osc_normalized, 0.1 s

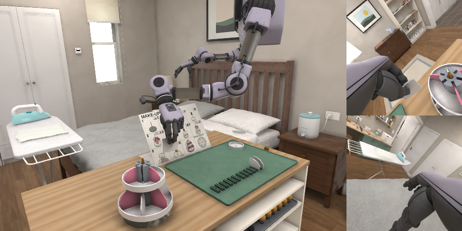R 440 -411 404, 19 2 -98, 98 -7 19, 96, tips 15 -12 123, 26 105 124, 5 106 125, -16 106 122, -40 102 103. L 399 529 279, -4 6 -100, 52 -85 -7, 0, tips 14 -40 125, 21 -54 126, 5 -54 125, -12 -42 56, -28 -39 51. Base. Camera 256 1357 603, 15 -95 -26, -99 -14 -4

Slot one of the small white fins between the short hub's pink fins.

[0.000, 0.000, 0.000, 0.000, 0.000, 0.000, -1.00, 0.000, 0.000, 0.000, 0.000, 0.000, 0.000, 0.000, 0.000, 0.000, 0.000, 0.000, 0.000, 0.000, 0.000, 0.000, 0.000, 0.000, 0.000, 0.000, 0.000, 0.000, 1.00, 0.000, 0.000, 0.000, 0.000, 0.000, 0.000, 0.000, 0.000, 0.000, 0.000, 0.000, 0.000, 0.000, 0.000, 0.000, 0.092, 0.027, 0.002]
